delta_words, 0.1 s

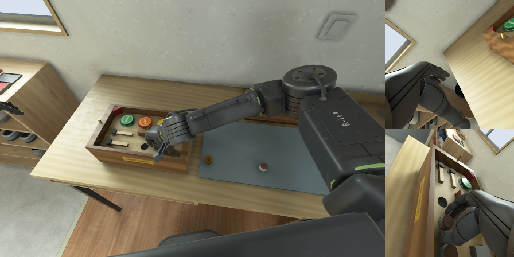R -120 520 293, -3 100 -2, -78 -1 63, 33, tips 12 17 104, 19 63 106, 5 62 105, -8 34 55, -18 33 49. L -539 401 297, 0 100 0, -11 0 -99, 81, tips 13 10 103, 18 -89 104, 3 -90 105, -11 -90 102, -24 -88 86. Base. Head -9 54. Camera 1492, 0 81 58, 100 0 0

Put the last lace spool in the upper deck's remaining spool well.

R up 7 tipaway 0 open 1t500500500m500500500r500500501l500500500 L right 0 B500500500 E501500
